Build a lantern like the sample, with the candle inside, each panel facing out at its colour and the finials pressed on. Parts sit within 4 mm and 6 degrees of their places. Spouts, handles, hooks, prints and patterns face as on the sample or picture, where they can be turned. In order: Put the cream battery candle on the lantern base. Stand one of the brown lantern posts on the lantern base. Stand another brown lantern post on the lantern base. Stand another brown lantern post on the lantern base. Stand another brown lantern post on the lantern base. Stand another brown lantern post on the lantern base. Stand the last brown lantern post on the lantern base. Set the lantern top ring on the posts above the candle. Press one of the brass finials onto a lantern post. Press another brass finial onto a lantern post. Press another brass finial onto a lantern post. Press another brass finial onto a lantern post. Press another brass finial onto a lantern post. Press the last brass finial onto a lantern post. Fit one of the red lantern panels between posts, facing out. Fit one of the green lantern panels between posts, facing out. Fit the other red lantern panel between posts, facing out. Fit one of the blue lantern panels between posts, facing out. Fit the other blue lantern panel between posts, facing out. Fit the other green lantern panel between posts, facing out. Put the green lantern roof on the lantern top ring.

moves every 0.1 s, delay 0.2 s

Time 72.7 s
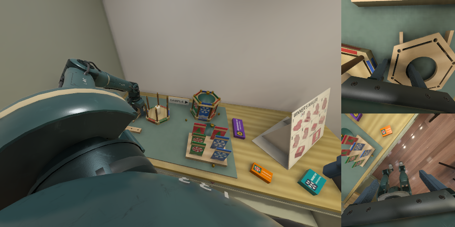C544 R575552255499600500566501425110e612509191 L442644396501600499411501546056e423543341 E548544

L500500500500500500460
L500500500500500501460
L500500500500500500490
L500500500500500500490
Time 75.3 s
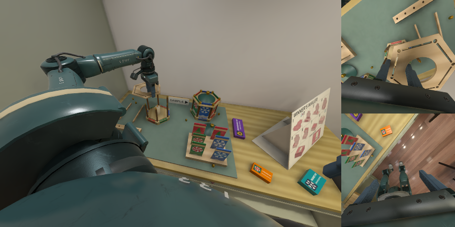C544 R575552255499600500566501425110e612509191 L474597385501600499445501583041e417539337 E548544

L508521497500501500500
L501512500
hold
hold
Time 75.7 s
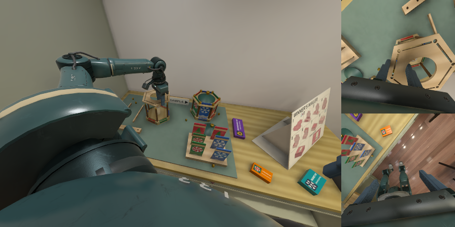C544 R575552255499600500566501425110e612509191 L484607382501600499449501586041e423539341 E548544

hold
L499500500
L499502500500499500500
L499504500
L500505501500499500500
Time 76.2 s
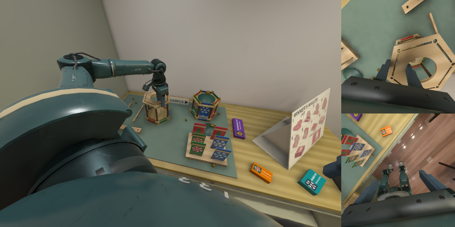C544 R575552255499600500566501425110e612509191 L484609382501600499449501586041e423540341 E548544

L500505501
L500506500
L500506500
L500505500
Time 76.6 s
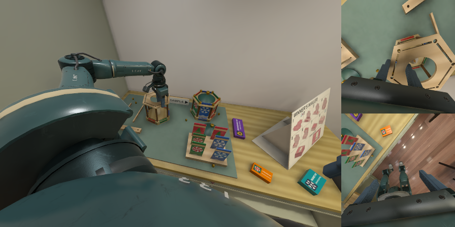C544 R575552255499600500566501425110e612509191 L484611382501600499448502585041e424540341 E548544

L500505500
L501506500
L501506500
L500506500
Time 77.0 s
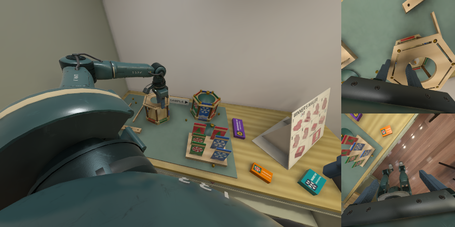C544 R575552255499600500566501425110e612509191 L484613382501600499448502585041e424540341 E548544

L500504500
L500500500
hold
hold
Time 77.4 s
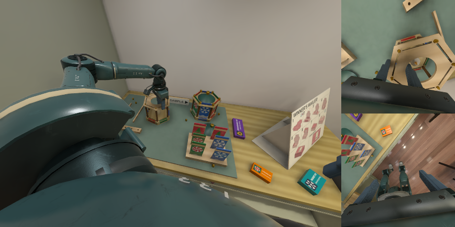C544 R575552255499600501566501425110e612509191 L484615382501600499448501585041e425540342 E548544

hold
hold
hold
L500500500500500500512
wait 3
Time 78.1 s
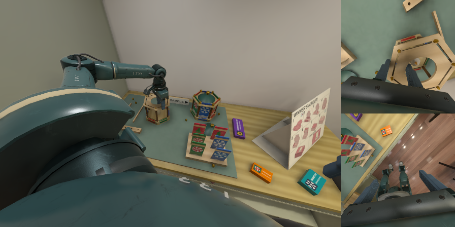C544 R575552255499600500566501425110e612509191 L484615382501600499448502585047e424540342 E548544

L500499500500500500481
L500490500
L502480500500499500500
L516474500501496498500
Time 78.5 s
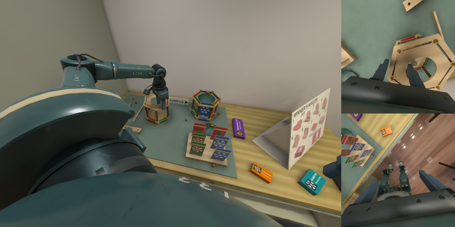C544 R575552255499600500566501425110e612509191 L484614382501600499448502585045e424540342 E548544

L534474499502493496500
L549486500504490495500
L556502500505488494504
L557517500505487494500
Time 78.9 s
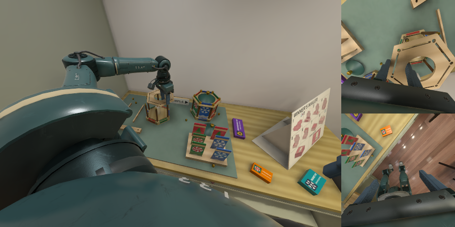C544 R575552255499600500566501425110e612509191 L494604382505600501442502581041e426539343 E548544

L553526500506487494500
L544536501506486494500
L535546500506487493500e528512507
L522553501505489494500e522515504
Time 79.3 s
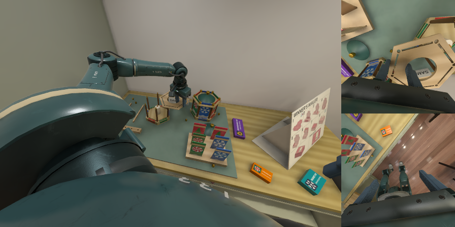C544 R575552255499600500566501425110e612509191 L516611382511599511427500569042e441540349 E548544

L512551501504492496500e517515502
L505540500503495498500
L502524500
L499510500
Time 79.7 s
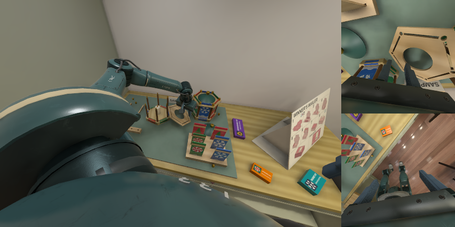C544 R575552255499600500566501425110e612508191 L525632382515597519418501557035e452546351 E548544

hold
hold
hold
L500500500
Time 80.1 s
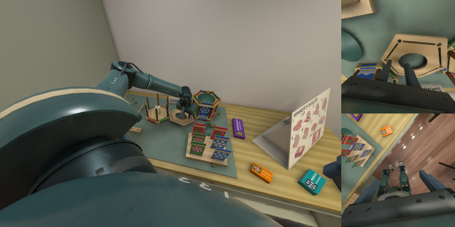C544 R575552255499600500566501425110e612509191 L525636383515597520417501556035e454549351 E548544

L500496500499503500525
L499489499498508500500
L497486497495519501500
L495488494492532502500
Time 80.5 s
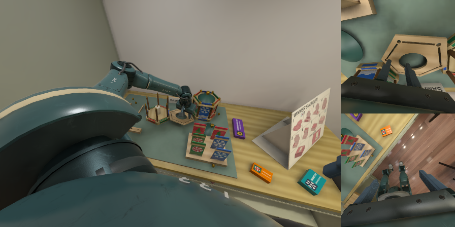C544 R575552255499600500566501425110e612509191 L525635382516597519419502559042e453549351 E548544

L492491493490540504500
L490493492489544506500
L488494491490545507500
L487494492491545509500
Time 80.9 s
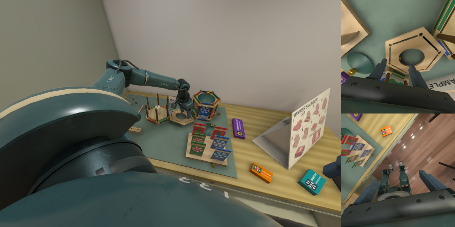C544 R575552255499600500566501425110e612509191 L522630380514599496462509592060e452547351 E548544

L485494493493544510500
L486494494495542510500
L486499496497534509500
L487506496498520506500
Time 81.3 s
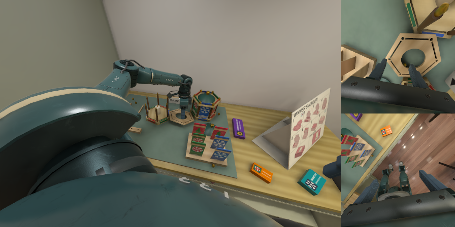C544 R575552255499600500566501425110e612509191 L516627377497598482515518597060e457548352 E548544

L490508497499509503500
hold
L499501500
hold
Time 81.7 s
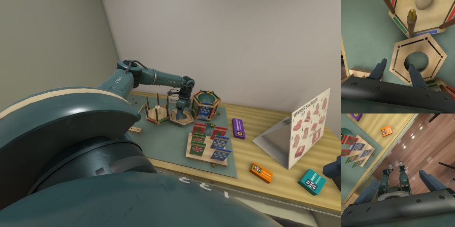C544 R575552255499600500566501425110e612509191 L512629375485597482539522589060e460548352 E548544

hold
L499511499500500500495e503501500
L497522497
L496523496501500500500
L497517497
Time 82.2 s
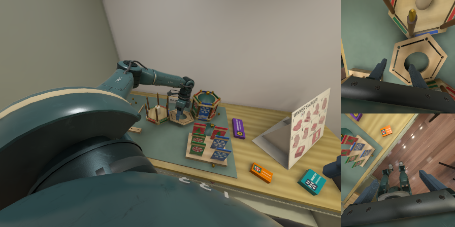C544 R575552255499600500566501425110e612509191 L512631375485597482538522590058e460548352 E548544

L499510498
hold
hold
L500500500500500499460
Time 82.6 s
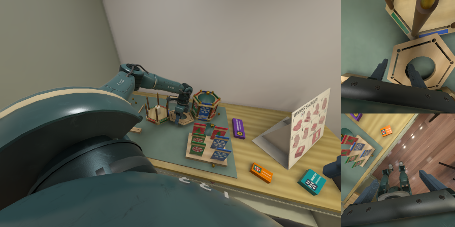C544 R575552255499600500566501425110e612509191 L511638374485597483538521590055e461551352 E548544

L500500500500500499460
L499500500500500500460
L500500500500500500460
L500500500500500500490
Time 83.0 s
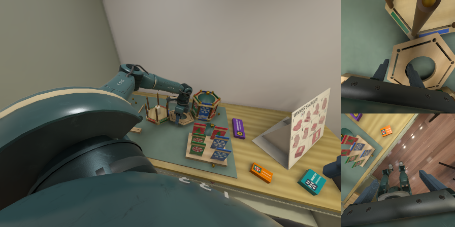C544 R575552255499600500566501425110e612509191 L511638374486598483539521590045e460551352 E548544

L500500500500500500490
L500500500500500500490
hold
hold
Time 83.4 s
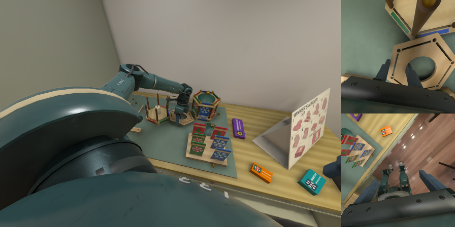C544 R575552255499600500566501425110e612509191 L510638374486598483539521590041e460551352 E548544

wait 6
L500493498
L500485495
L501475493
L501468491
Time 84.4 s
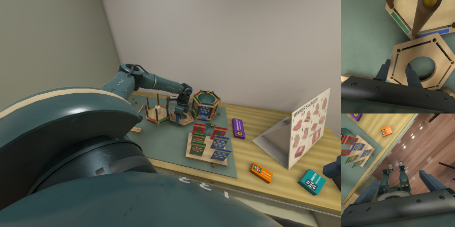C544 R575552255499600500566501425110e612509191 L510638374486598483539521590041e460551352 E548544

L502465490
L503465490
L503464491
L502463493
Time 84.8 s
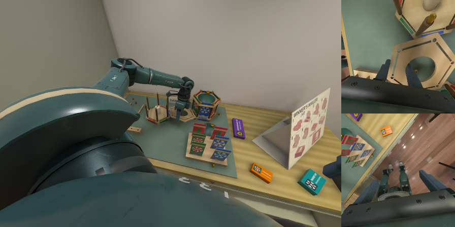C544 R575552255499600500566501425110e612509191 L511625370486598484539521590041e455546352 E548544

L501463496
Re500500500 L500464499e496486499
L498464501
L493467503501500500500
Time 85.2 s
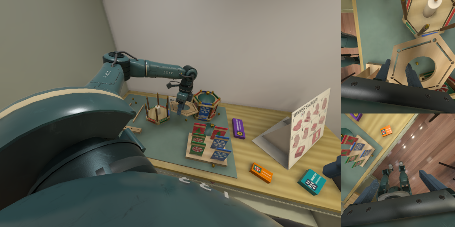C544 R575552255499600500566501425110e612509191 L512610367486598483539521590041e451541351 E548544

L479479508503501498500
L464491514504502496500
L452500518505503495500
L447504519506503495500
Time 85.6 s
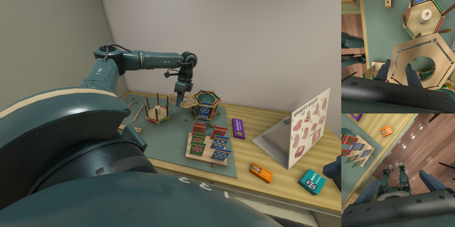C544 R575552255499600500566501425110e612509191 L508597369487598485540519590041e446536350 E548544

L446506520507503494500
L447507520507503494500
L450511519506503495500
L458516515504502497500
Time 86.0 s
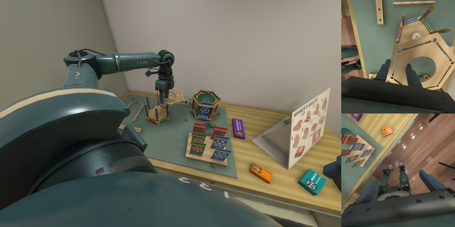C544 R575552255499600500566501425110e612509191 L487598376495600494545508589041e426538342 E548544

L474520509502501499500
L489520504
L498513501
hold
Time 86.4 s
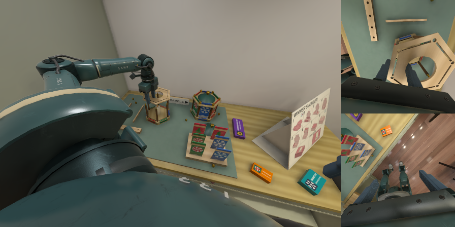C544 R575552255499600500566501425110e612509191 L469606382500600500548500588041e414540334 E548544

hold
hold
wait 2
L501501500
L501502499501500499500
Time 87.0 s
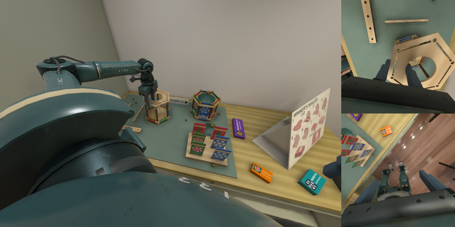C544 R575552255499600500566501425110e612509191 L469608382500600500547500588041e414540334 E548544

L501503498
L501503498
L500504498
L500504499
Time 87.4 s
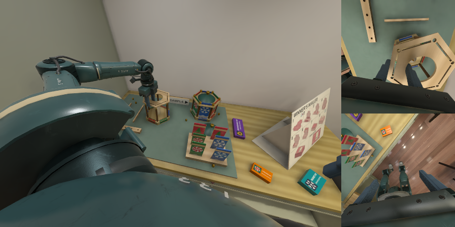C544 R575552255499600500566501425110e612509191 L470609382501600501548499588041e414540334 E548544

L500505500
L500506500
L500506500
L499507500
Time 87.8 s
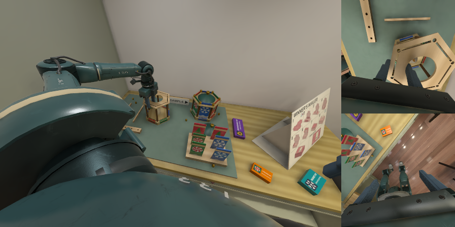C544 R575552255499600500566501425110e612509191 L470611382501600501547499588041e414540334 E548544

L499507500
L499507500
L499507500
L499508500
